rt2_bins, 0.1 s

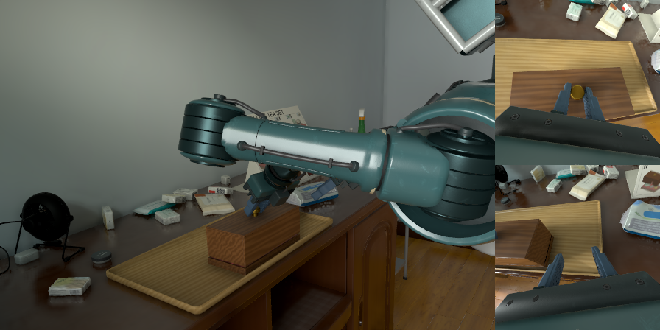R 460 -217 102, 75 17 -64, 22 -97 0, 54. L 512 6 114, 65 -21 -73, -30 -95 0, 25. Base. Camera -59 784 438, 59 -78 -22, -80 -59 -4

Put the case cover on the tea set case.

0 128 128 128 128 128 128 131 128 128 128 128 128 128 220 128 128 128
